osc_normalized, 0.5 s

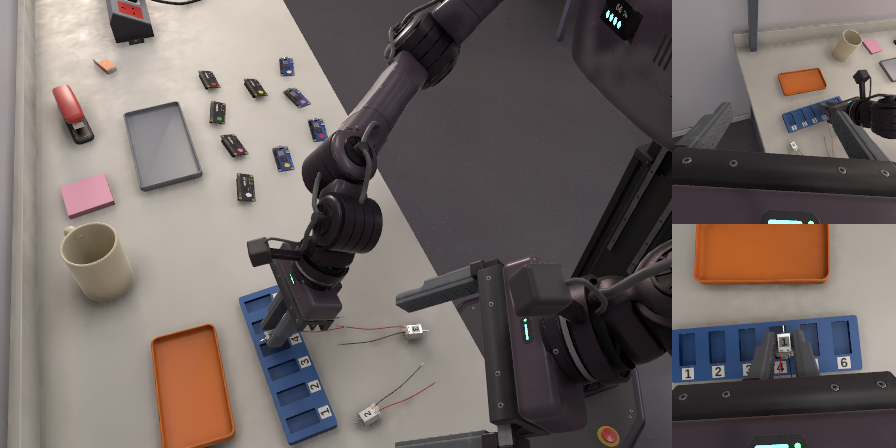R 612 44 39, 51 2 -86, 5 -100 1, 18. L 534 276 311, 67 -36 -65, -38 -92 12, 110. Camera 658 457 736, -21 -62 -76, -95 32 -1

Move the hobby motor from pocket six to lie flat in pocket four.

[-0.004, 0.041, -0.015, 0.000, 0.000, 0.000, 0.81, -0.001, -0.002, 0.000, 0.000, 0.000, 0.000, -1.00]
